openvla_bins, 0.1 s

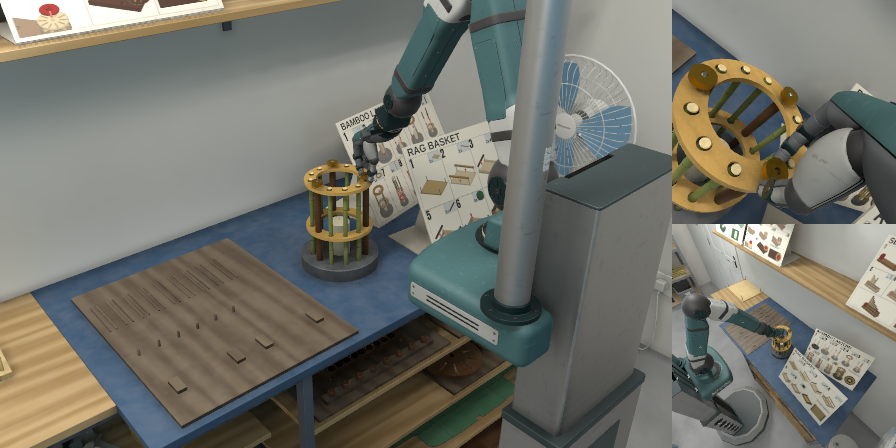R 69 -115 1584, 1 88 48, -49 -41 77, 10, tips 16 30 125, 16 65 126, 7 45 69. Base. Camera 1764, -2 -88 -48

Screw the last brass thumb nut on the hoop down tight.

128 128 128 128 128 128 35 128 126 128 127 130 128 128 128 128 128 128 128
